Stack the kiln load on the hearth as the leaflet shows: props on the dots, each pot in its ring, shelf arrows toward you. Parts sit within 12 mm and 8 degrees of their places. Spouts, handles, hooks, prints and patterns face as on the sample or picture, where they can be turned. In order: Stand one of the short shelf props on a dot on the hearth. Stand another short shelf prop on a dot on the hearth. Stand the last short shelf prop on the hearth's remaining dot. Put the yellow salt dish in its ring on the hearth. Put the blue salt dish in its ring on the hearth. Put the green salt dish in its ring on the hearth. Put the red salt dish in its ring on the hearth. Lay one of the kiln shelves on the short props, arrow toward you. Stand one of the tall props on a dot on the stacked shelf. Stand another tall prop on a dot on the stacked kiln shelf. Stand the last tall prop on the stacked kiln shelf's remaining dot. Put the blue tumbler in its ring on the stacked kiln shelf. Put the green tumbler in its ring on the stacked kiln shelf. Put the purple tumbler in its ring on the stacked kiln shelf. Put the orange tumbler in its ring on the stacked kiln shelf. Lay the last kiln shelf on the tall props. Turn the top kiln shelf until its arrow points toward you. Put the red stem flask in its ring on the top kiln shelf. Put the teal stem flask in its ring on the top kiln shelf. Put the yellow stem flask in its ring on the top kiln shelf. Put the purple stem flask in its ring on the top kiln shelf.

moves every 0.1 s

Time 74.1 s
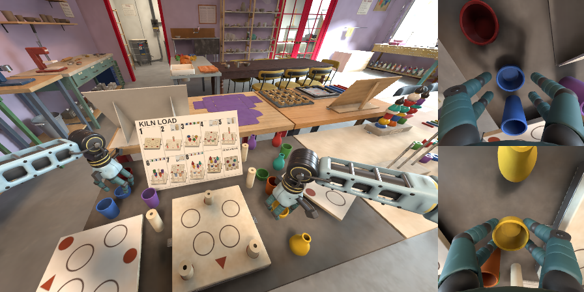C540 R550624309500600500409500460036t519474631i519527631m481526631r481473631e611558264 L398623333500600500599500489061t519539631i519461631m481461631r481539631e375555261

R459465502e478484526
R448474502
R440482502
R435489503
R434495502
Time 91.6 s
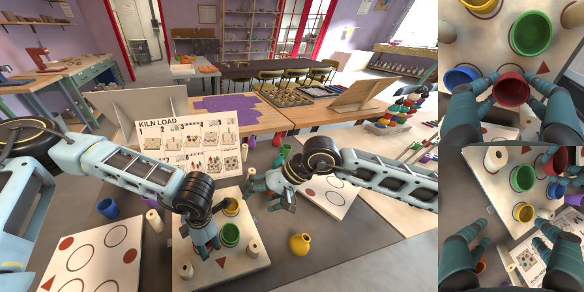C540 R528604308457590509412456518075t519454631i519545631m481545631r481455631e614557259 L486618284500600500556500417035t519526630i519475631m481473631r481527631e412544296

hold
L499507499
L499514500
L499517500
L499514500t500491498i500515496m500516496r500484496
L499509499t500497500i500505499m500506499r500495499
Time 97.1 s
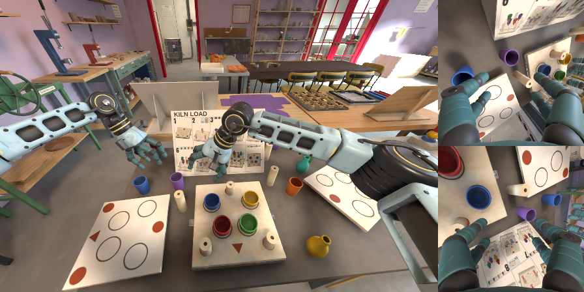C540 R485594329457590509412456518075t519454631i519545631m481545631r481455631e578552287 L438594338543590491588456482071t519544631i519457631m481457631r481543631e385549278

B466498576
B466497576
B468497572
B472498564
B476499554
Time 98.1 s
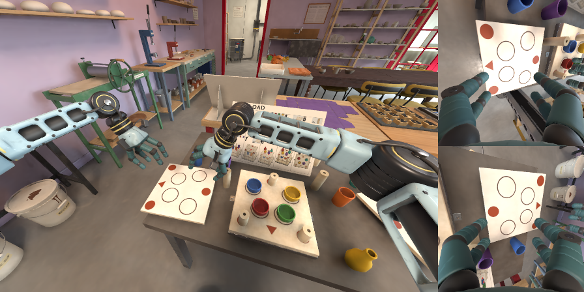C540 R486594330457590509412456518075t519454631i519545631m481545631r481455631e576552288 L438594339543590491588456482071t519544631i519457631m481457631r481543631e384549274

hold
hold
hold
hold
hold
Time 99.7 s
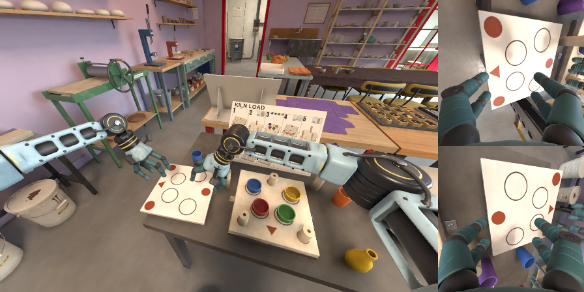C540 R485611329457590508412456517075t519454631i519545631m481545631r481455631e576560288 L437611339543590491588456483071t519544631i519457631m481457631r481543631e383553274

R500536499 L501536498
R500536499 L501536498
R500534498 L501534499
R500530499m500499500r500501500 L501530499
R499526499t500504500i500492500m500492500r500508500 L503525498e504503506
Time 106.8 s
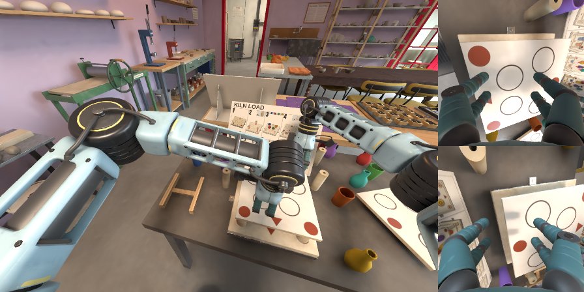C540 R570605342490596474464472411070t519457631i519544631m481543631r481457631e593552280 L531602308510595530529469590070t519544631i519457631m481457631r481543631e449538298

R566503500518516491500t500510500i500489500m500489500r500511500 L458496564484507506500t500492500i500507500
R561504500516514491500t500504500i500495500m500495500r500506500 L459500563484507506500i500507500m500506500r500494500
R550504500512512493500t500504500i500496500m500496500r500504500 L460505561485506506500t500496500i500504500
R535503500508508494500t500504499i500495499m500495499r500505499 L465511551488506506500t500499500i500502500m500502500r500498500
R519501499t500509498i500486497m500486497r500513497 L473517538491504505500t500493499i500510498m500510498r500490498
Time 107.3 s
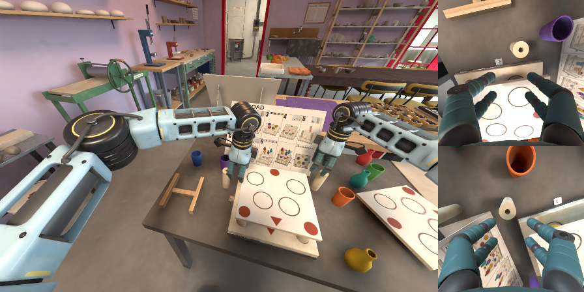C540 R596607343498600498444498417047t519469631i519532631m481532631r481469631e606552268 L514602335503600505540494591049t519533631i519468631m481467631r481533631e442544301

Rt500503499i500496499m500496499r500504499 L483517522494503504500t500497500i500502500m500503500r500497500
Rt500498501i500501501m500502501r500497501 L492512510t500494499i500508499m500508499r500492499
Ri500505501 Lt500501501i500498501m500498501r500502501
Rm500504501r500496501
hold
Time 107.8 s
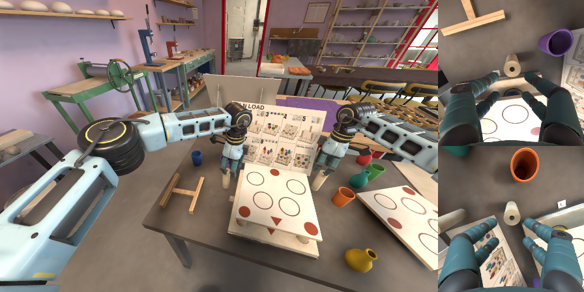C540 R598607343500600500442500418043t519470631i519529631m481529631r481471631e607552267 L510607341500600500542501591041t519529631i519472631m481472631r481528631e444548301

Lm500498500r500502500
hold
L499499499
R498499499 L498499499
R497499499 L497499500
hold
R497499499
L498499499
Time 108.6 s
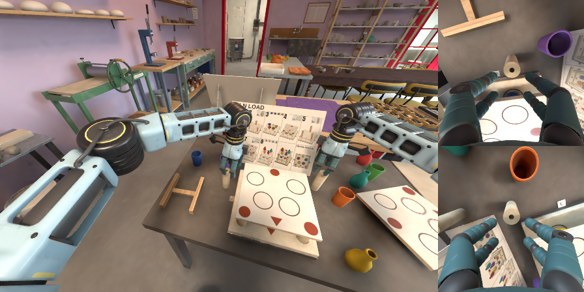C540 R598607343500600500442500418044t519470631i519530631m481530631r481470631e607552267 L510607341500600500542500591043t519530632i519471631m481470631r481530631e444548301

hold
hold
L497509499
L496519500
L496527500
L497528500t500499500i500501500m500501500r500499500
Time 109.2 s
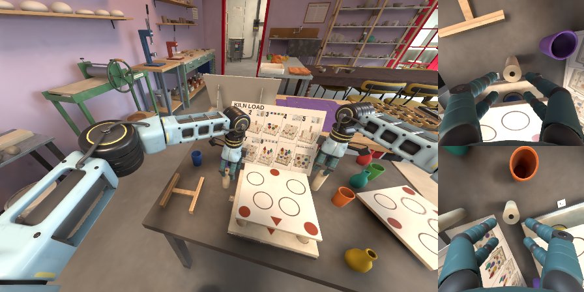C540 R597607343500600500442500418044t519470631i519530631m481530631r481470631e607552267 L509611341499600500542500591043t519530632i519471631m481470631r481530631e444550301

L498523499t500495499i500507499m500507499r500493499
L499517499t500497500i500502500m500503500r500497500
Lt500494498i500508498m500508498r500492498
L499504499t499500500i500499500m500499500r500501500
Lt500501500
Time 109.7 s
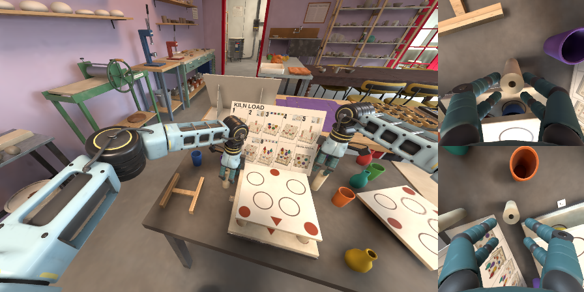C540 R597607343500600500442500418044t519470631i519530631m481530631r481470631e607552267 L509618341499600500542500591032t519525630i519476630m481476630r481524630e444553302

Lt500495501i500503501m500503501r500497501
Lt500490501i500505501m500509501r500491501
Lt500499500i500503500m500502500r500498500
Lt500497498i500508497m500506498r500494498
Lt500493496i500517494m500512495r500488495
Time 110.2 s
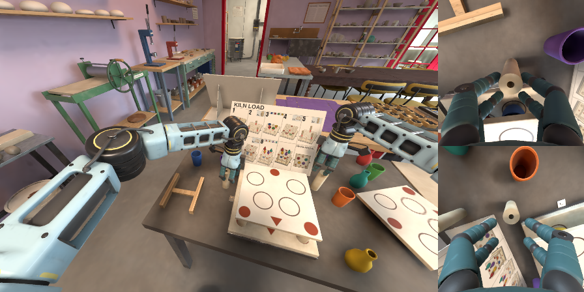C540 R597607343500600500442500418044t519470631i519530631m481530631r481470631e607552267 L509618341499600500542500591029t519522632i519477632m481479631r481521631e444553302

Lt500488495i500520492m500517493r500483493
L499497499
L499488498t500485495i500521492m500510496r500490496
L499475497t500486496r500495499
L500457493m500505499
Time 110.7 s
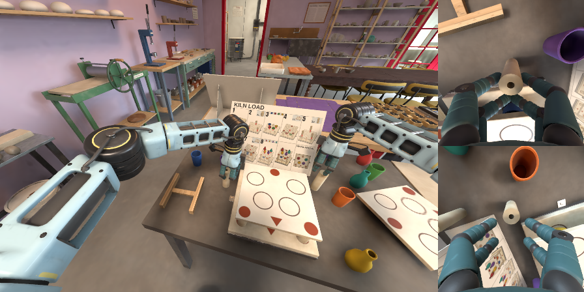C540 R597607343500600500442500418044t519470631i519530631m481530631r481470631e607552267 L509616341500600500542500591025t519521630i519479630m481494625r481506626e443552301

L503443486
L506436474
L510438463
L513446451
L515455442
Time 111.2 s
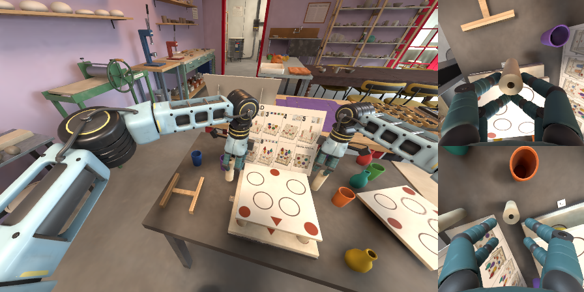C540 R598607343500600500442500418044t519470631i519530631m481530631r481470631e607552267 L512593331500600500542500591025t519521630i519479630m481494626r481506626e441541300

L517464434e502476493
L518473431e506479493
R499499499501500500500 L518483432e509484494
L517494438e511489495
L512506454
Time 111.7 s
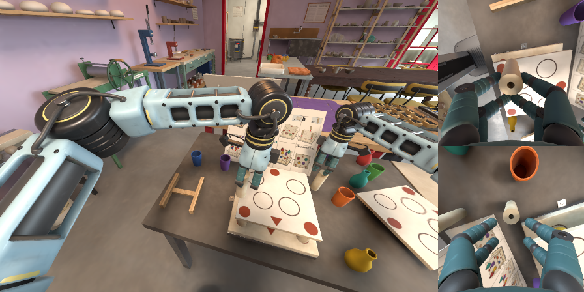C540 R597607343500600500442500418044t519470631i519530631m481530631r481470631e607552267 L519583306500600501542499591025t519521630i519479630m481494626r481506626e443532297

L507515470
L502515485
hold
hold
hold
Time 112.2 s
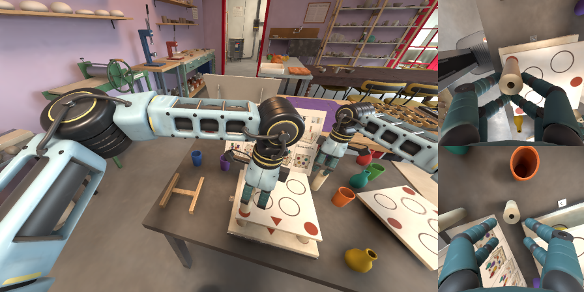C540 R597607343500600500442500418044t519470631i519530631m481530631r481470631e607552267 L521587298500600500542500591025t519521630i519479630m481494626r481506626e444533297

hold
hold
R499508498
R500518497 L499500499
R500526496 L500506499
R500527497t500501500m500499500 L500513499
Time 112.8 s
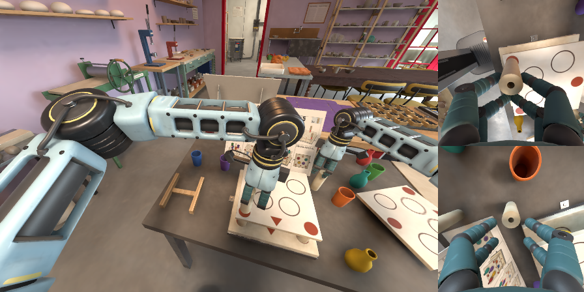C540 R598611343500600500442500418044t519470631i519530631m481530631r481470631e608554267 L521588298500600500542500591025t519521630i519479630m481494626r481506626e445533298

R499522498500500500500t500505499i500494499m500493499r500506499 L500516499
R498516499t500503500i500497500m500497500r500503500 L499514499
R498509499t500505499i500492499m500492499r500508499
Rt500499500i500500501m500501500r500500501
Rt500499500 L499500499
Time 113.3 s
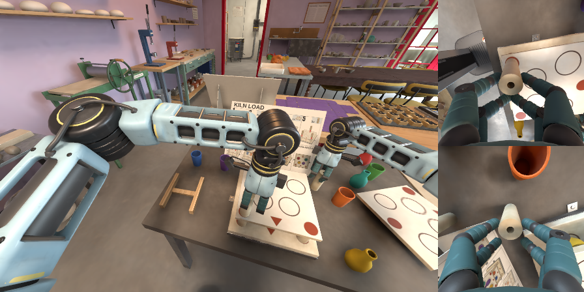C540 R598618343500600500442500418033t519475631i519524630m481524631r481476630e607556267 L521593298500600500542500591025t519521630i519479630m481494626r481506626e445535298

Rt500505501i500496501m500496501r500504501 L499500499t500490497i500516495m500504498r500496498
Rt500510500i500495500r500505500 Lt500496499i500506498m500501499r500499499
Rt500505500i500495500m500495500r500506500 Lt500501500i500499500m500499500r500501500
R499499499t500499500i500499500m500494500r500506500 Lt500503500i500497500m500497500r500503500
Rt500503499i500495499m500496499r500504499 Lt500505500i500495500m500495501r500505501
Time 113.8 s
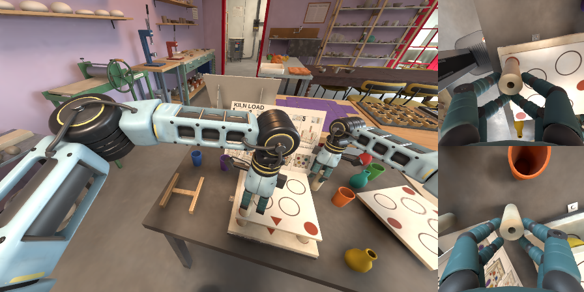C540 R598618343500600500442500418030t519478631i519524632m481520631r481480631e607556267 L521593298500600500542500591030t519523630i519477631m481492626r481508626e445535298

Rt500510497i500487496m500488496r500511496 Lt500510500i500490500m500483503r500517503
Rt500516495i500480493m500483493r500517493 Li500494501m500482504r500518504
Rt500516494i500477491m500483492r500517492 Lt500504500i500497500m500484503r500515503
Rt500516495i500476491m500488495 Lt500499501r500509502
Rr500507497 Lm500495501r500505501
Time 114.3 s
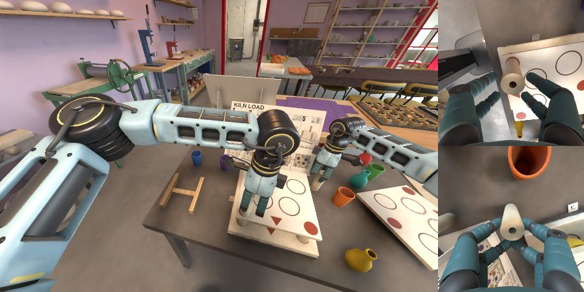C540 R598618343500600500442500418026t519481631i519523631m481506626r481494626e607556267 L521593298500600500542500591045t519532630i519470631m481474630r481526630e445535298

R499497499m500493497 L499498499
R499489499500501500500 L499490499m500498500r500502500
R498478498500503500500 L498480500
R496462494500507500500 L496474501501501499500m500499500
R492450489500510500500 L490473504501503500500
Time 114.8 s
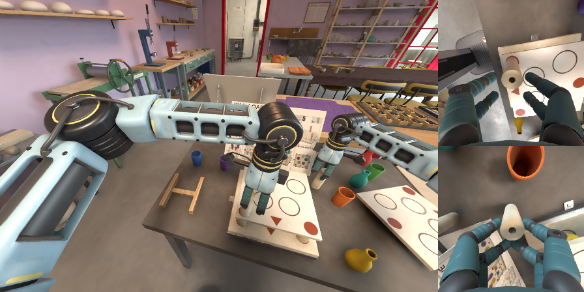C540 R597615343500600500441500419026t519481631i519523631m481506627r481494627e608555266 L521589298500600500543500591043t519530631i519470631m481470631r481530631e444534298

R486445481500513500500 L478482511500507500500
R480447473500515500500e510480484 L464492519500511500500t500506499i500494500m500494500r500506500
R474452464499517500500 L452503527500515500500
R469458457499518500500 L444509531500518500500t500504500
R465464451499518500500 L440513533500520500500
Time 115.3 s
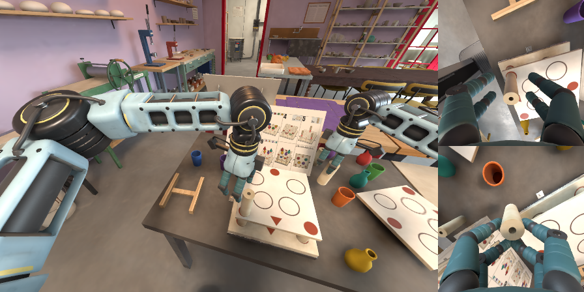C540 R591595334500600501427500432026t519481631i519523631m481506627r481494627e612548259 L510585305500600500554500584053t519535631i519466631m481466631r481534631e431535298

R462470447499519500500 L439515534500521501500
R461476444499519500500 L439516534500522501500
R460480443499519500500 L439516535500522501500
R459485442499519500500 L438517535500523500500
R459488442499518501500 L438517535500523500500
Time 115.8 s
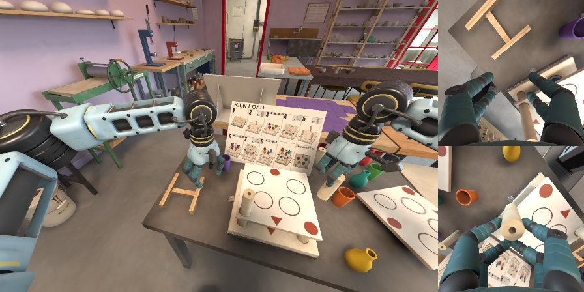C540 R575584311501600501411501455026t519481631i519523631m481506627r481494627e617546250 L484591321500600500578500563054t519535631i519465631m481465631r481535631e412542295

R461495445498517501500 L438517534500523500500
R465502451498514501500e503497491 L439517534501523501500
R474510464498511501500 L439517534501522501500
R484516477499507501500 L440517535501522501500
R492513488499504501500 L440517535500522500500e481507487
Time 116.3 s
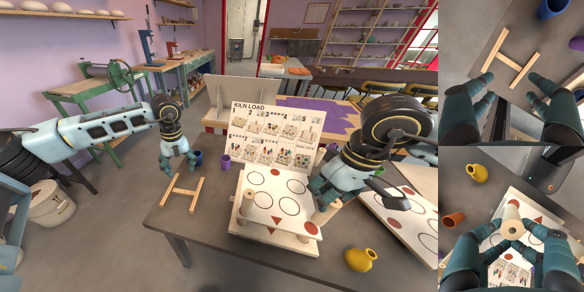C540 R563585294500600501404501473026t519481631i519523631m481506627r481494627e619546245 L460598336500600500594500535054t519535631i519465631m481465631r481535631e399548289

L440517535500522500500e485508490
L440517535501522500500e488506491
R499500499 L440516534501522500500e492509495
L441516533501521501500e495508496
L444515532501519501500
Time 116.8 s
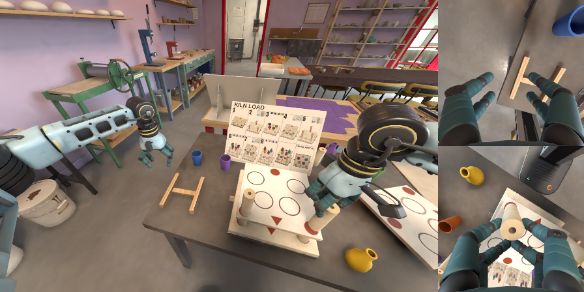C540 R562587293500600500403500474026t519481631i519523631m481506627r481494627e620546245 L436605350501600499600499506054t519535631i519465631m481465631r481535631e394551286

L454513527501515501500
L465509521501511500500
L479505512501507500500
hold
hold
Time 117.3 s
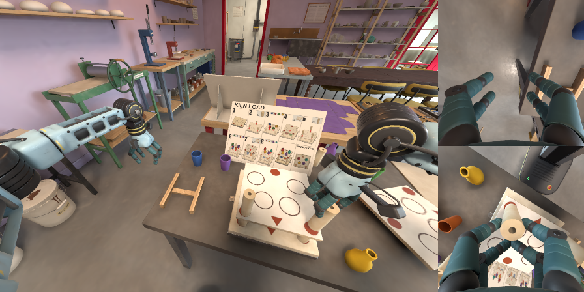C540 R562587293500600500403500474026t519481631i519523631m481506627r481494627e620546245 L422609358501600499600499490054t519535631i519465631m481465631r481535631e395553286

hold
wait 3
L501499499
R501500499 L502499499
hold
hold
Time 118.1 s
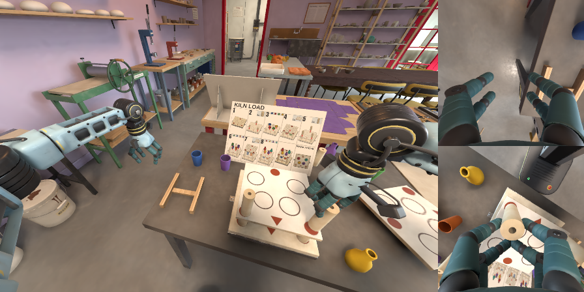C540 R562587293500600500403500474026t519481631i519523631m481506627r481494627e620546245 L423609358500600500600500490054t519535631i519465631m481465631r481535631e395553286

hold
hold
R500506498
R500513498
R500516498
R500514499t500511497i500481494m500495498r500505498
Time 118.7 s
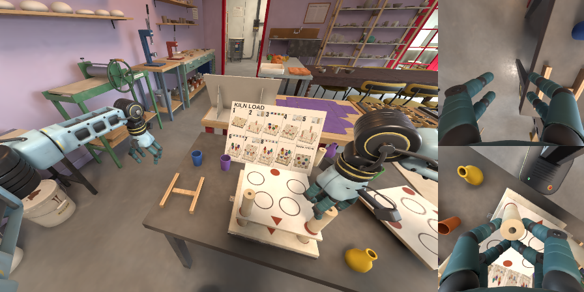C540 R562590293500600500403500474026t519481631i519523631m481506627r481494627e620547244 L423609358500600500600500490054t519535631i519465631m481465631r481535631e395553286

Rt500504499i500494498m500498499r500502499
R500504499t500499500i500501500m500501500r500499500
Rt500497500i500503500m500503500r500497500
Rt500495500i500505500m500505500r500495500
Rt500489500i500511500m500517503r500483503
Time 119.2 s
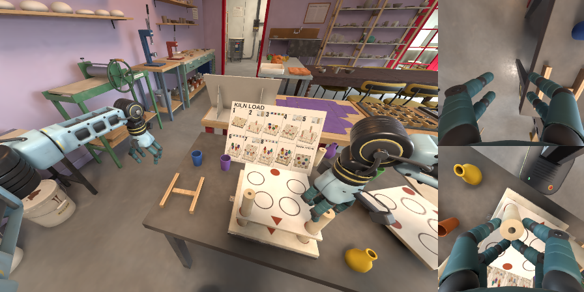C540 R562593293500600500403500474033t519477631i519526632m481509627r481491627e620548244 L423609358500600500600500490054t519535631i519465631m481465631r481535631e395553286

Rt500492500i500506500m500518504r500482504
Rt500496499i500502499m500516503r500484503
Rm500510502
Ri500498500r500495501
R500498499i500499500
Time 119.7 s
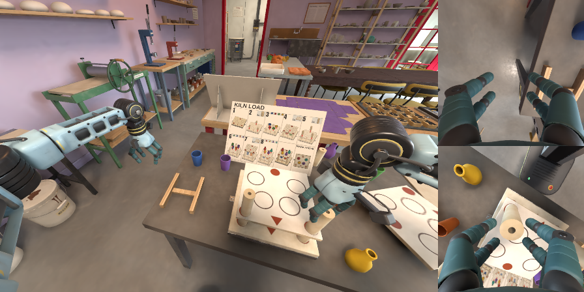C540 R562593293500600500403500474045t519470631i519531631m481528631r481472631e620548244 L423609358500600500600500490054t519535631i519465631m481465631r481535631e395553286

R500490499m500502500r500498500
R500481499t500500501
R501475502500499500500r500499500
R502474507501496500500
R506483518502492500500
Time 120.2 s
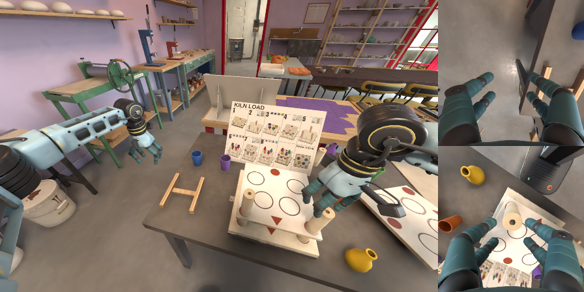C540 R562586294500600500404500473044t519470631i519530631m481530631r481470631e620546245 L423609358500600500600500490054t519535631i519465631m481465631r481535631e395553287

R510493529503487501500
R513503538504482501500
R515509543505479502500
R516512545506477503500e496502510
R516514546506477503500
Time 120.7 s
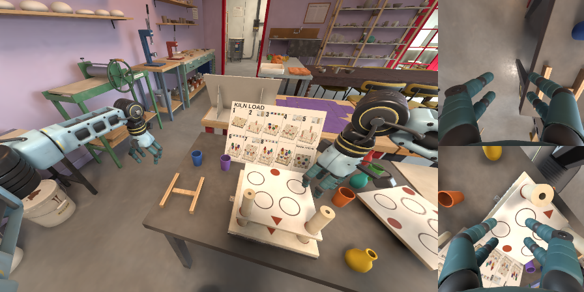C540 R567586308497600504413499452044t519470631i519530631m481530631r481470631e618547249 L423609358500600500600500490054t519535631i519465631m481465631r481535631e395553286

R516515546506476503500
R515515546506477503500
R515516546506477504500
R515515544505478504500
R513513538505482503500
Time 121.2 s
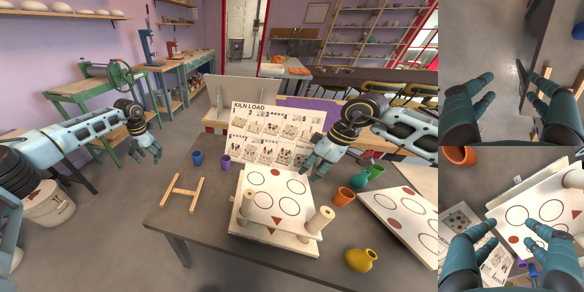C540 R573592327489599508432499426044t519470631i519530631m481530631r481470631e615549256 L423610358500600500600500490054t519535631i519465631m481465631r481535631e395553286

R510511529504486502500
R506507518 L499499499
hold
hold
hold
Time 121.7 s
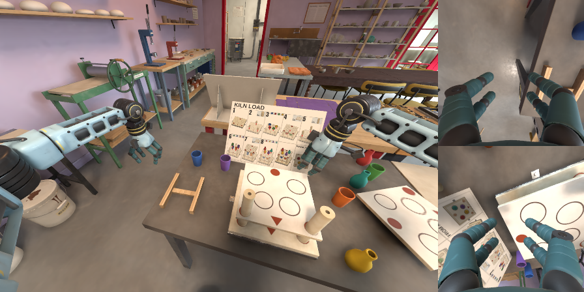C540 R576595335486599510442500419044t519470631i519530631m481530631r481470631e613550259 L423609358500600500600500490054t519535631i519465631m481465631r481535631e395553286

hold
hold
B504493500
B509482500
B516469500
B522458500
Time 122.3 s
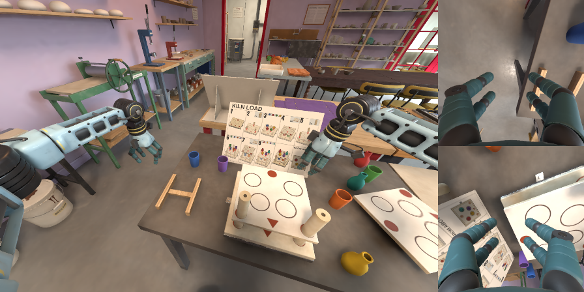C539 R576595335487599510442501419044t519470631i519530631m481530631r481470631e615550260 L423610358501600500600499490054t519535631i519465631m481465631r481535631e397553287

B527449501
B530444501
B530444501
R499498498 B529446500
B525451500
